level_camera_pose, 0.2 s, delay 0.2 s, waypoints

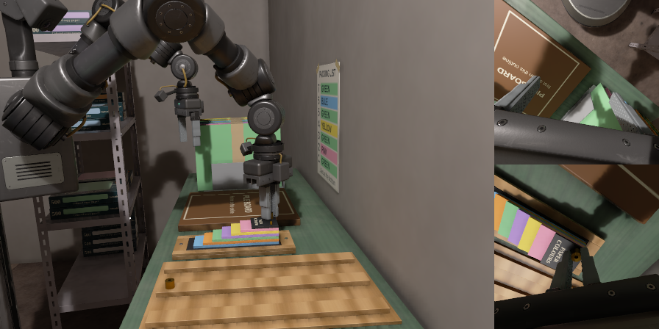R 39 278 835, 0 100 0, 69 0 73, 15. L -176 157 1172, 0 100 0, -45 0 89, 110. Base. Camera 349, -1 20 98, 100 4 0
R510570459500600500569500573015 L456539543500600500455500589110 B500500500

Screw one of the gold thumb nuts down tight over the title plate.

R510570459500600500600500496000
